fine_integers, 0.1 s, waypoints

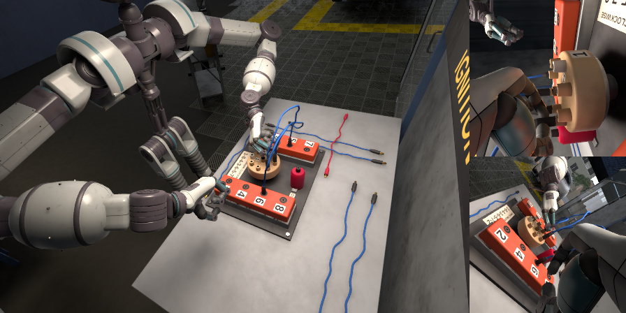R 497 -302 192, 40 22 -89, -3 97 23, 6, tips 24 39 133, 26 77 135, 8 54 93. L 537 37 131, 86 -8 -50, 0 99 -15, 0, tips 20 -46 132, 27 -73 135, 9 -56 78. Base. Camera 799 -596 807, -43 57 -70, 87 48 -14
49697,-30222,19174,271,27111,3256,605,2439,3941,13337,2628,7732,13508,809,5439,9320,53662,3704,13146,-905,21006,-1648,0,1972,-4570,13163,2701,-7336,13505,913,-5579,7790,0,0,0

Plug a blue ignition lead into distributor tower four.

49644,-30166,19057,448,27176,3166,583,2430,3934,13338,2671,7743,13513,801,5438,9329,53664,3720,13141,-869,20995,-1639,0,2374,-6170,12362,3001,-5636,12605,912,-5616,7776,-50,18,2
